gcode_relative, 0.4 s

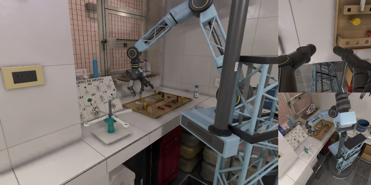R 533 351 194, 3 -9 -100, 38 -92 9, 38, tips 0 -32 176, 30 125 157, 0 30 178, -30 125 157. Base. Camera -502 727 503, 90 -34 -27, -35 -94 1

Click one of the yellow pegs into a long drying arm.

G91 G1 X86.1 Y-70.5 Z-8.7 A0.6 B0.2 C-0.4 S37.8
